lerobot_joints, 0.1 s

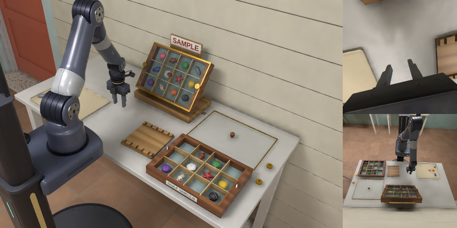R joints -15 46 100 0 34 10, 451 106 888, 0 0 -100, 9 -100 0, 45. Torso joints 575. Base. Camera -460 -880 1840, 64 47 -61, 61 -79 3
{"j1.pos": -15.2, "j2.pos": 45.5, "j3.pos": 100.2, "j4.pos": -0.1, "j5.pos": 34.1, "j6.pos": 10.0, "grip.pos": 41, "t1.pos": 574.6, "forward.pos": 0.0, "left.pos": 0.0, "turn_left.pos": 0.0}

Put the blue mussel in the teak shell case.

{"j1.pos": -22.3, "j2.pos": 47.0, "j3.pos": 96.7, "j4.pos": 0.7, "j5.pos": 35.9, "j6.pos": 15.7, "grip.pos": 41, "t1.pos": 574.6, "forward.pos": 0.1, "left.pos": 0.0, "turn_left.pos": 0.0}
